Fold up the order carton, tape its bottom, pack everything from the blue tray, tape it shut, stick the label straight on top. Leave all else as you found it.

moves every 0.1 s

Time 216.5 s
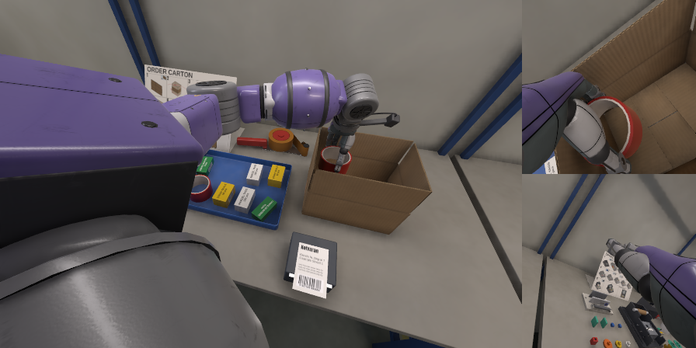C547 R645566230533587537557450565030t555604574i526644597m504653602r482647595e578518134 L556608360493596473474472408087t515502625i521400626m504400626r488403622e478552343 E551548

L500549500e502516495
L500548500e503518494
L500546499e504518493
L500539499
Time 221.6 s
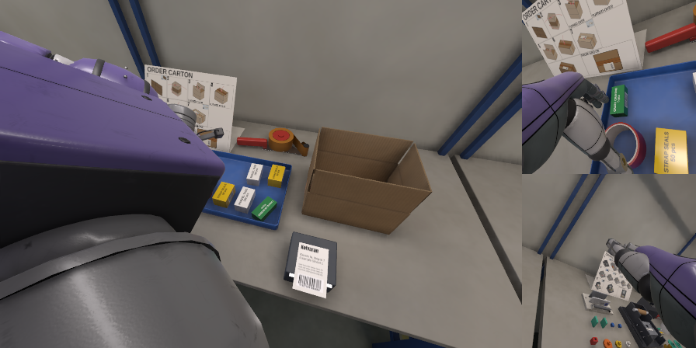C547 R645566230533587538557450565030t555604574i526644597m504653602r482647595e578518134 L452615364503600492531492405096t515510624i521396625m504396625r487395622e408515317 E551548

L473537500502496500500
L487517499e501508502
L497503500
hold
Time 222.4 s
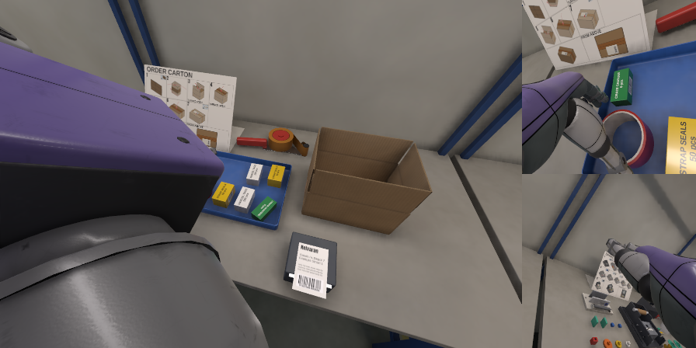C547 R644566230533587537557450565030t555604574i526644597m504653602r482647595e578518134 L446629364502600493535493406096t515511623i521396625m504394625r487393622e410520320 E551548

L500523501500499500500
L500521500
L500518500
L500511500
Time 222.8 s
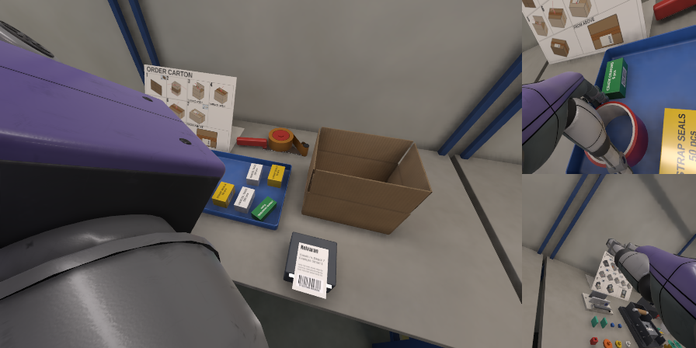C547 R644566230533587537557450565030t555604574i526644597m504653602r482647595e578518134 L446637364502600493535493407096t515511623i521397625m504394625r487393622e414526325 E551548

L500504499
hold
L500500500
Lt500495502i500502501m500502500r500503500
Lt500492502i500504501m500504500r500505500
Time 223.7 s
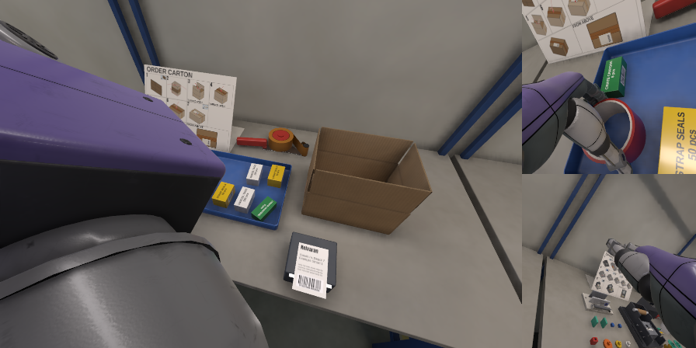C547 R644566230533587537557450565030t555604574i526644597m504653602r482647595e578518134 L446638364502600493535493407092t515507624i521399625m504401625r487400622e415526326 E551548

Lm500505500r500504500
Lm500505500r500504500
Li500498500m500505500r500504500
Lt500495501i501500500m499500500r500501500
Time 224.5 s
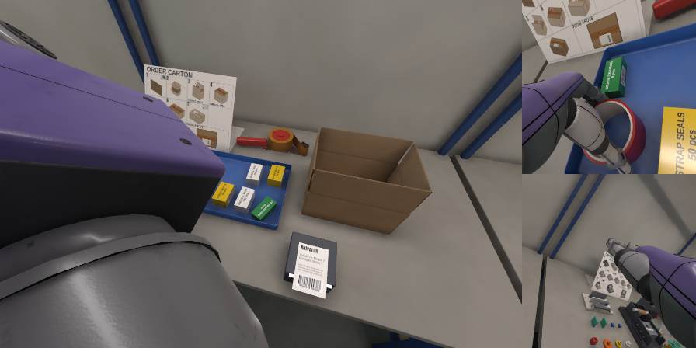C547 R644566230533587537557450565030t555604574i526644597m504653602r482647595e578518134 L446637364502600493535493407089t515505625i521399626m504403625r487406622e414526325 E551548

L500474500
L504467500t499491502m500507500
L509465499500502500500t499491501m500508500r500501500
L519465499500504500500
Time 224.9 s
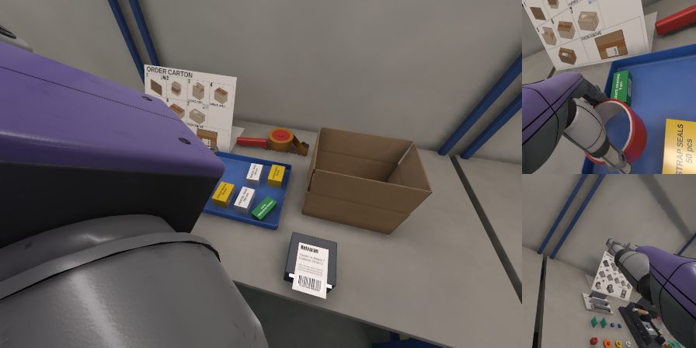C547 R644566230533587537557450565030t555604574i526644597m504653602r482647595e578518134 L448624364502600494534493406087t515504625i521402626m504404625r487406622e410519320 E551548

L530465501500505499500
L540466504500506499500e500502500
L544470507500507500500
L548472509500508500500t499490501i500504501m500509500r500501500
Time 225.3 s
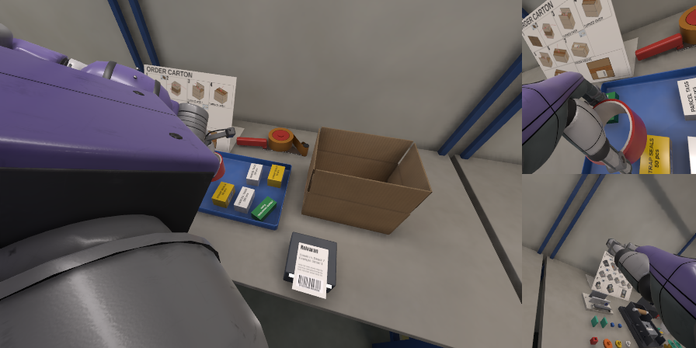C547 R644566230533587537557450565030t555604574i526644597m504653602r482647595e578518134 L463610365502600494526493404085t515503625i521402626m504404626r487406622e410519320 E551548

L550474509499508500500
L550473502499508500500
L550471495500508500500
L553472495501509500500
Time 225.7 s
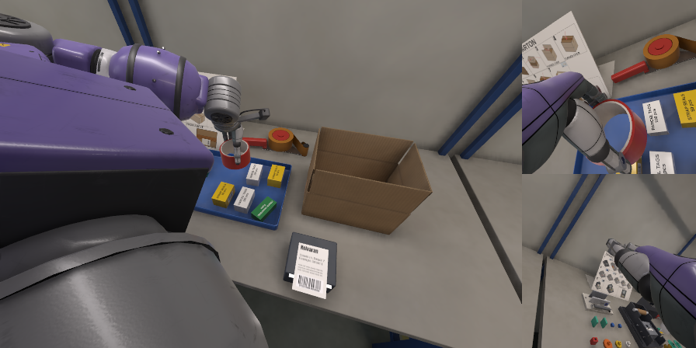C547 R644566230533587537557450565030t555604574i526644597m504653602r482647595e578518134 L485598366501600493514493401085t515503625i521402627m504405626r488407622e417525328 E551548

L553475498500509500500
L551476495500508500500
L549477490500508500500
L549479491500509500500
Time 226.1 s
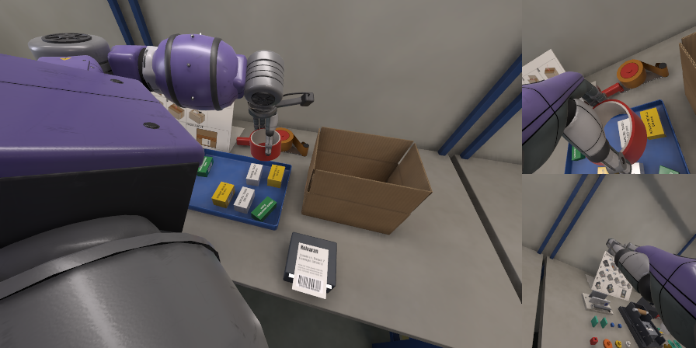C547 R644566230533587537557450565030t555604574i526644597m504653602r482647595e578518134 L507587363499600493501493400085t515503625i521402627m504405626r488407622e432533338 E551548

L550481495500509499500e542510518
L553484497500509499500e547508516
L556486498500509500500e550507514
L556489499500509500500
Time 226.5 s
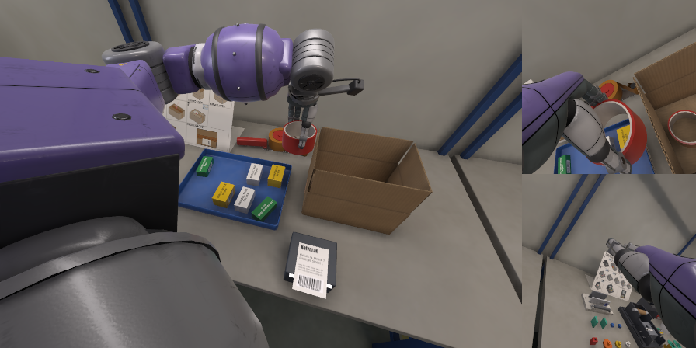C547 R645566230533587537557450565030t555604574i526644597m504653602r482647595e578518134 L530580361499600493488493401085t515503625i521402627m504405626r488407622e452537345 E551548

L556493499500509500500
L556496499500509499500
L552499498501509499500
L532501499501506499500
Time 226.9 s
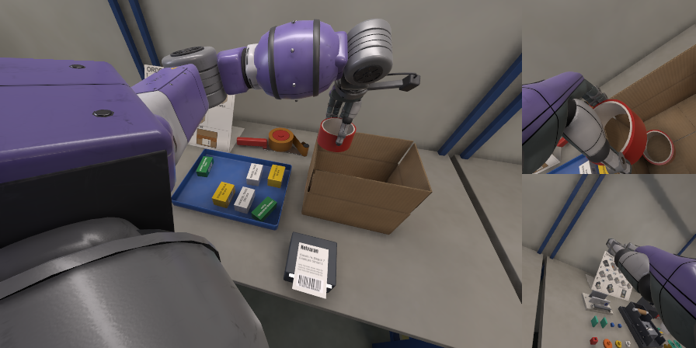C547 R645566230533587537557450565030t555604574i526644597m504653602r482647595e578518134 L553578361498600493475493403085t515503625i521402627m504405626r488407622e473540346 E551548

hold
L500500501
hold
L500502500
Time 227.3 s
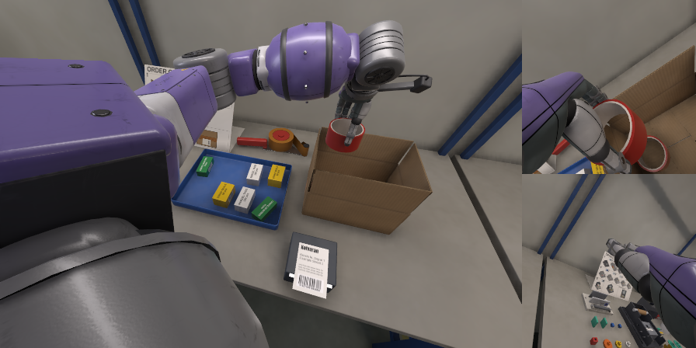C547 R645566230533587537557450565030t555604574i526644597m504653602r482647595e578518134 L556578361498600493473493404085t515503625i521402627m504405626r488407622e476540346 E551548

L500514500
L500527500
L499535500e497511499
L499539500e498512498
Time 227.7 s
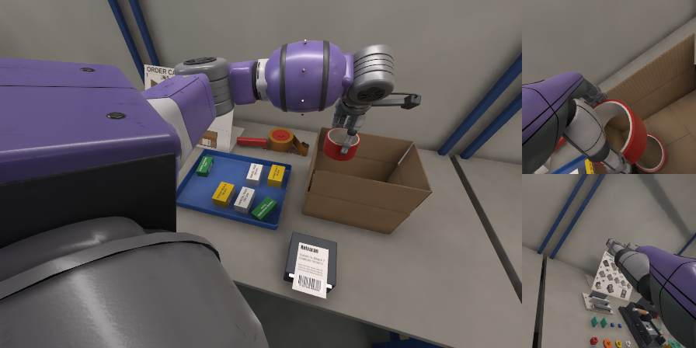C547 R644566230533587537557450565030t555604574i526644597m504653602r482647595e578518134 L556588361498600493473493404085t515503625i521402627m504405626r488407622e474544345 E551548

L500543500i499502501m501508500e499515497
L500544500
L500547500
L500546500
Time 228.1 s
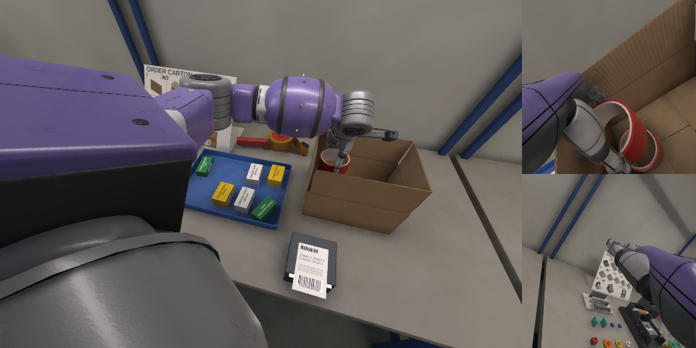C547 R644566230533587537557450565030t555604574i526644597m504653602r482647595e578518134 L556607361498600493473493404085t515503625i521401626m504405626r488407622e474551344 E551548

L500540500
L500532500
L500524500
L499520500
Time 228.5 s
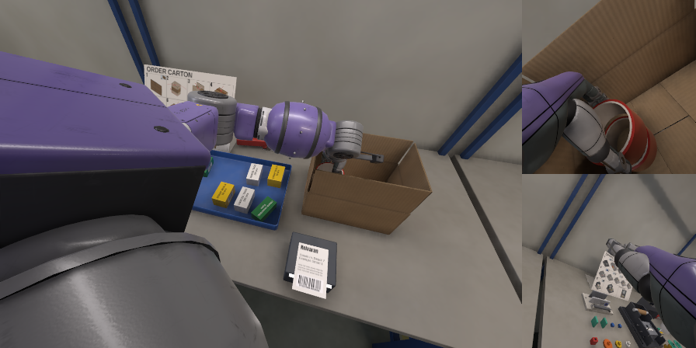C547 R644566230533587537557450565030t555604574i526644597m504653602r482647595e578518134 L556622361498600493473493404085t515503625i521401626m504405626r488407622e475557341 E551548

L500511500e502501499
L500504499
hold
hold
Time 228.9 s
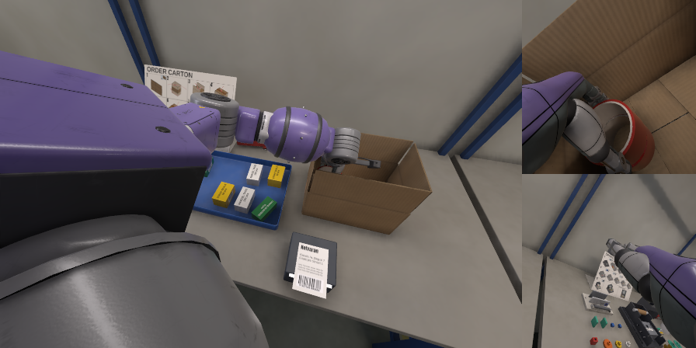C547 R645566230533587537557450565030t555604574i526644597m504653602r482647595e578518134 L556625361499600494473493404085t515503625i521401626m504405626r488407622e476558341 E551548

Lt500493501m500506500
Lt500498500i500501500m500502500
Lt500501500i500499500m500499500r500499500
Lt500501500m500498500r500498500
Lt500501500i500498499m500498500r500497500
Lt500502500i500498499m500498500r500497500
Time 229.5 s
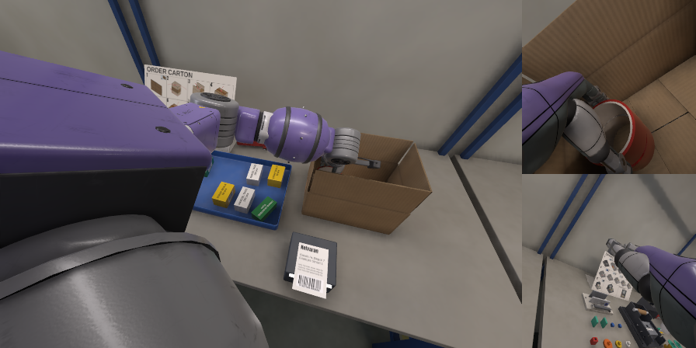C547 R644566230533587537557450565030t555604574i526644597m504653602r482647595e578518134 L556625361498600494473493404090t515506624i521400626m504403626r487405622e476558341 E551548

Lt500502500m500497500r500497500
Li500499500
Lt500501500i500499500m500495500r500493500
Lt500501500i500501501r500493500
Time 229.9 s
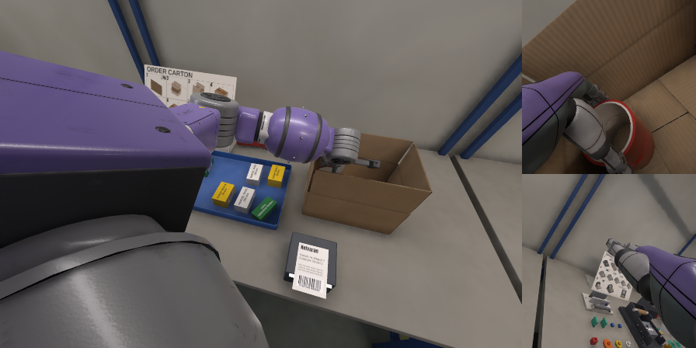C547 R644566230533587537557450565030t555604574i526644597m504653602r482647595e578518134 L556625361498600493473493404095t515508624i521397625m504399626r487401622e476558341 E551548

Li500501500
Lt500501500i499500500
L500498500i500498500
L500488500i500496499
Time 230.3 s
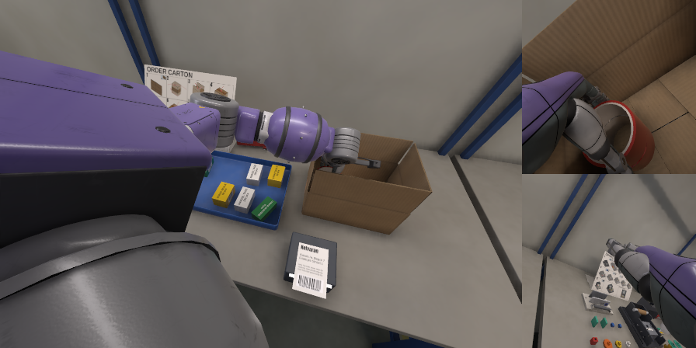C547 R644566230533587537557450565030t555604574i526644597m504653602r482647595e578518134 L556625361498600493473493404096t515509624i521399626m504396626r487396622e476558341 E551548

L500476500
L500465500t500501500i500499500
L500458500
L500453501
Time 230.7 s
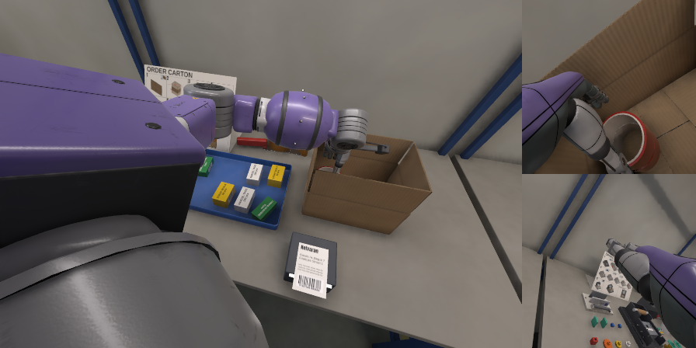C547 R645566230533587537557450565030t555604574i526644597m504653602r482647595e578518134 L556611361499600494473493404096t515510624i521397625m504396626r487396622e474553343 E551548

L500450500e500478506
L500451500e501478506
L500453500e502481504
L500471500e502489502
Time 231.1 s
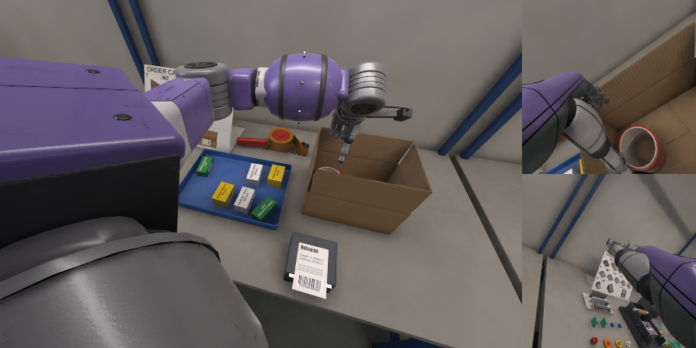C547 R644566230533587537557450565030t555604574i526644597m504653602r482647595e578518134 L556590360499600493473493404096t515510624i521397625m504396626r487396622e474544345 E551548

hold
L500501500
hold
L496500500500498500500t500496501i500501500m500502500r500502500
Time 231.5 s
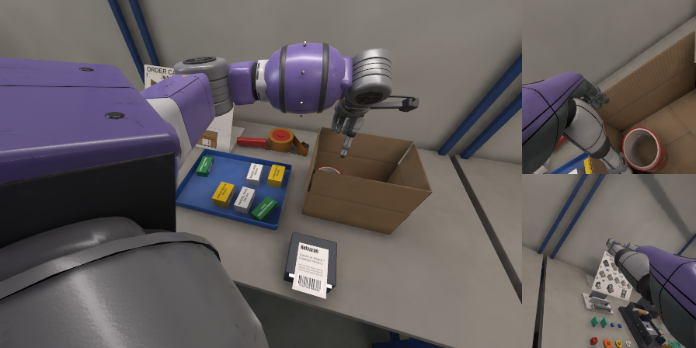C547 R645566230533587537557450565030t555604574i526644597m504653602r482647595e578518134 L556587361498600493473493404096t515510624i521397625m504396626r487396622e474543346 E551548

L477499499498489498500t500490501i500507500m500507500r500508500
L457499499497479496500t500488501i500509500m500511500r500511500
L446501499497475495500i500508499m500511500r500511500
L444506498496474496500i500508500m500510500r500504500
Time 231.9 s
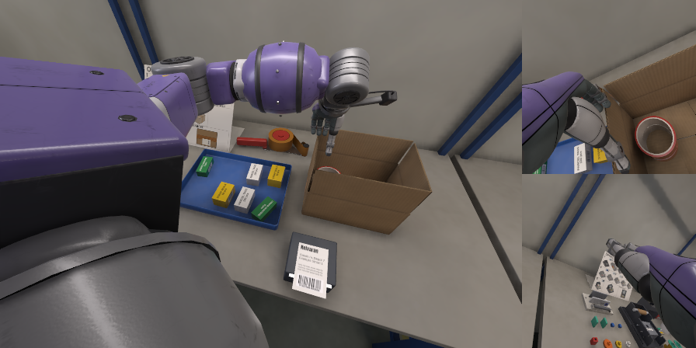C547 R645566230533587537557450565030t555604574i526644597m504653602r482647595e578518134 L541587360506599491497491400076t514498626i521408626m504407626r487407622e462543346 E551548

L445511498496474496500i500504500m500505500r500504500
L445515498496473496500t500498498i500503500m500503500r500504500
L445518498496473495500t500503500
L446520498496474495500t501497500i500504500m500503499
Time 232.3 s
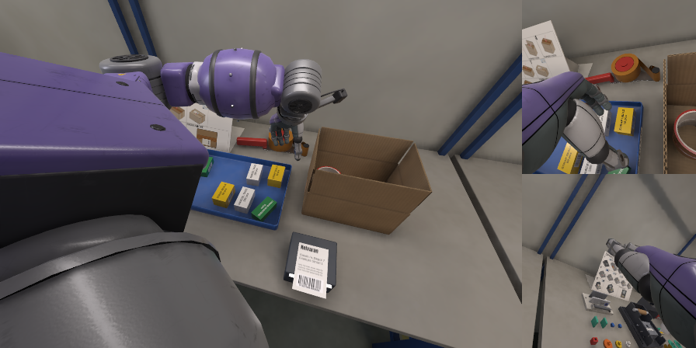C547 R645566230533587538557450565030t555604574i526644597m504653602r482647595e578518134 L518593359517598489535484408068t515496625i520413626m504413626r488412622e443541342 E551548

L445523497496474496500t500498500i501501500m500500499
L447525497497475496500t500499499
L447529497497475496500t500499499m500499500
L448530497496475496500t500498500i500502500m500501500
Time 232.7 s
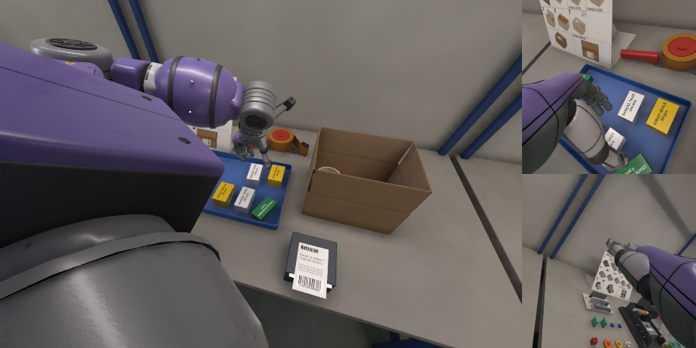C547 R645566230533587538557450565030t555604574i526644597m504653602r482647595e578518134 L495604359527596493565476428066t515495624i521414626m504413625r488412622e427533335 E551548

L449534497496475496500t500499500i500499500m500500501
L452536498497477496500
L453539498497478496500
L458537498497480497500
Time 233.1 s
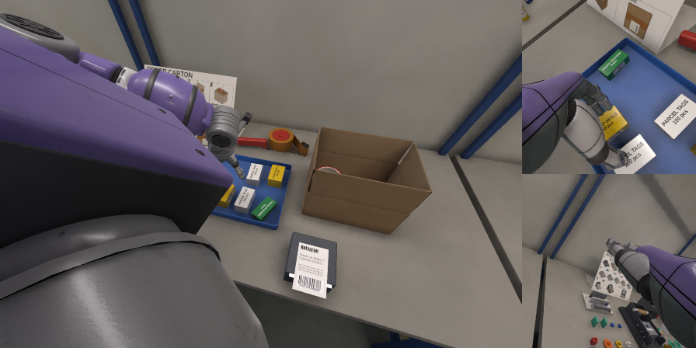C547 R645566230533587538557450565030t555604574i526644597m504653602r482647595e578518134 L474619358535594499584468456066t515494624i521413626m504413626r488412622e419526330 E551548

L474524498498488498500
L491509499500496500500
hold
hold
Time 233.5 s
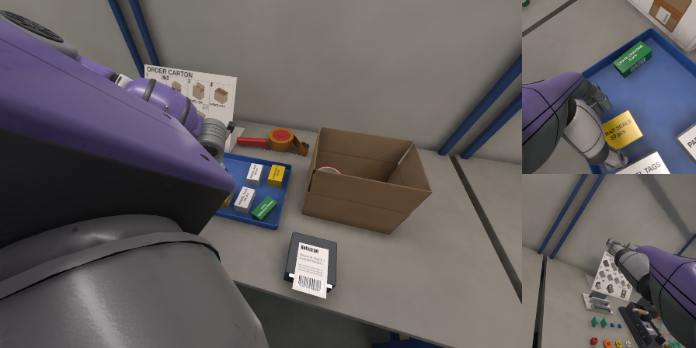C547 R645566230533587537557450565030t555604574i526644597m504653602r482647595e578518134 L468626357536593502588466466066t515494624i521413626m504413626r488412622e419525329 E551548

L501512500
L501524499500501500500
L500528499
L500523499
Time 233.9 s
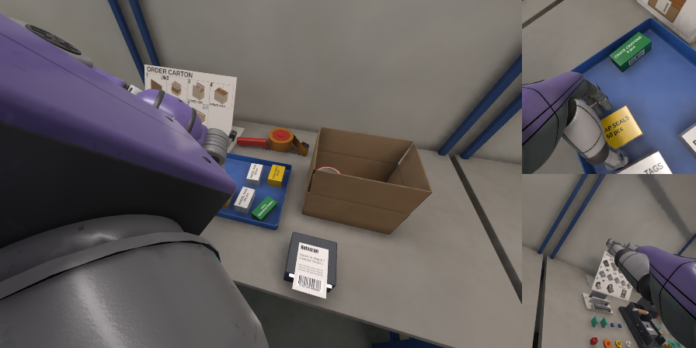C547 R645566230533587537557450565030t555604574i526644597m504653602r482647595e578518134 L468633357536593502588466465066t515494624i521413626m504413626r488412622e421530331 E551548

L500521499
L500518500
L500512500
hold
